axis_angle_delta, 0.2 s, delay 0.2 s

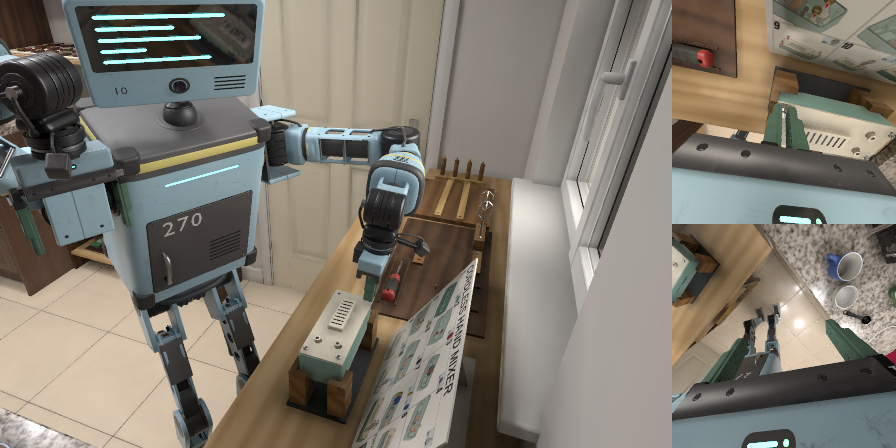R 329 -281 416, 0 0 -100, 0 -100 0, 110. L 478 179 155, -8 -4 -100, 48 -88 -1, 7. Base. Camera 990 -383 760, -64 58 -50, 66 75 2

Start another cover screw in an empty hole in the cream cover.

right position: 0.0 0.0 0.0
left position: 0.0 0.1 -0.4; gripper: 0.0
base: 0.0 0.0 0.0
